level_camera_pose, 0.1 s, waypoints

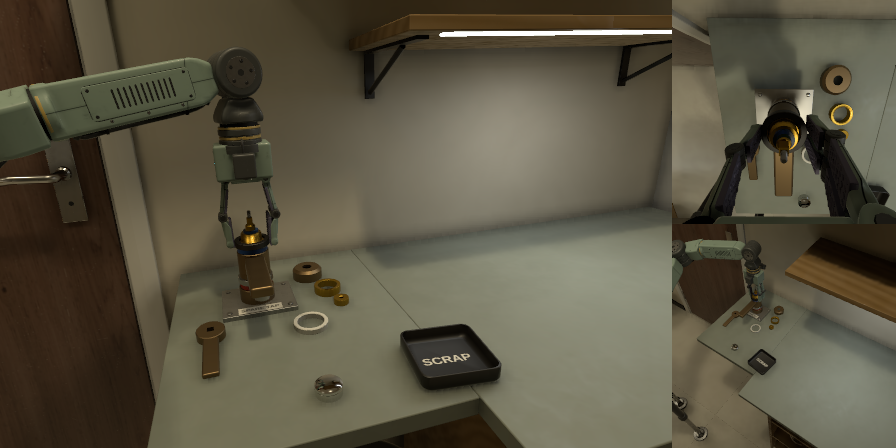R -148 217 632, 0 100 0, 96 0 27, 54. Camera 339, -1 31 95, 100 4 0
R463554408500600500596500527054

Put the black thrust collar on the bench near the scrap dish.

R463548408500600500596500529048
